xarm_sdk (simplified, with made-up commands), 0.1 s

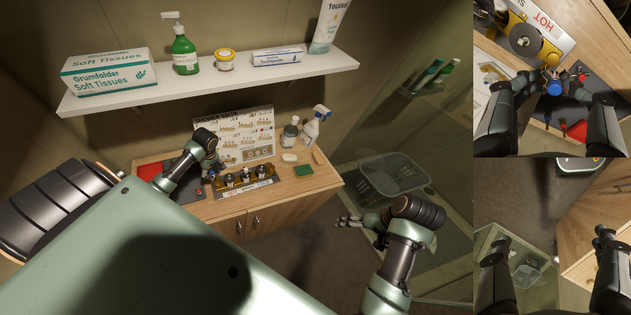R 461 -257 1013, 0 0 -100, 0 100 0, 126, tips 0 -75 146, 12 74 147, -12 74 147. L 401 347 972, 0 -1 -100, -99 11 0, 29, tips 0 23 144, 12 -23 146, -12 -23 146. Base. Head 32 54. Camera 115 39 1661, 50 31 -81, 53 -85 0
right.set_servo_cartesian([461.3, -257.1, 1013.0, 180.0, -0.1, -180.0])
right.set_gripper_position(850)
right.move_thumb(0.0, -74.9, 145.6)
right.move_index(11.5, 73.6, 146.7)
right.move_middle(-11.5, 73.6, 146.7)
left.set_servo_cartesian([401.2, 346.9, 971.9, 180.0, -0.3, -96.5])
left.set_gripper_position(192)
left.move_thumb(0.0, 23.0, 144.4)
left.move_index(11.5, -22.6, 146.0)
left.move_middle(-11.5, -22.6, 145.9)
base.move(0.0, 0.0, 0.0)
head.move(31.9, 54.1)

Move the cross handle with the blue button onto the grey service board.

right.set_servo_cartesian([461.3, -257.0, 1013.0, 180.0, -0.1, -180.0])
left.set_servo_cartesian([388.4, 376.2, 950.3, 180.0, -0.4, -98.5])
left.set_gripper_position(94)
left.move_thumb(0.0, 9.8, 139.7)
left.move_index(11.5, -11.2, 142.9)
left.move_middle(-11.5, -11.1, 142.7)
base.move(0.1, 0.0, 0.0)
